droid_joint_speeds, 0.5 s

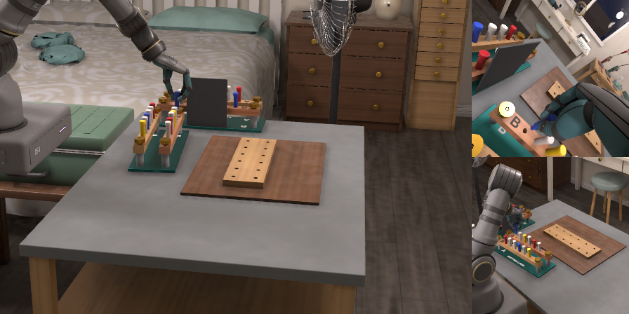R joints 0 33 55 114 -84 48 102, 414 293 124, 0 0 -100, 100 9 0, 4, tips 13 32 104, 18 47 105, 4 49 105. Torso joints 514. Base. Camera 834 -1588 662, -13 93 -34, 99 15 2

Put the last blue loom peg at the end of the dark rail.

[-0.02, 0.02, -0.02, 0.00, -0.02, 0.00, 0.03, 1.00, 0.000, 0.000, 0.000, 0.000, 0.000, 0.000, -0.001, -0.002, 0.000, 0.000, 0.000, 0.000, 0.000]
